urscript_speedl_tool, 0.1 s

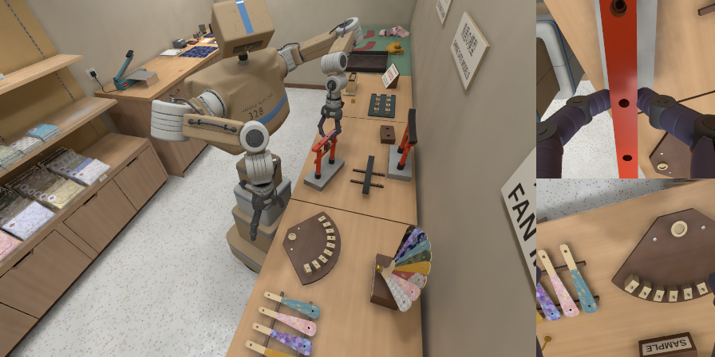R -63 635 466, 0 100 0, 61 0 79, 126, tips 0 -74 146, 0 74 147. L 200 653 912, -8 99 -7, 76 2 -65, 13, tips 0 14 145, 0 -16 146. Base. Camera 885, -7 70 72, 100 10 0

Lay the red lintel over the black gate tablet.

speedl(in_tool([0.000, 0.000, 0.000, 0.00, 0.00, 0.00]), a=5) # right
rq_move(0) # right
set_thumb([0.000, 0.000, 0.000]) # right
set_index([0.000, 0.000, 0.000]) # right
speedl(in_tool([0.004, -0.001, 0.023, 0.00, 0.00, 0.00]), a=5) # left
rq_move(255) # left
set_thumb([0.000, 0.000, 0.000]) # left
set_index([0.000, 0.000, 0.000]) # left
set_base([0.000, 0.000, 0.00])
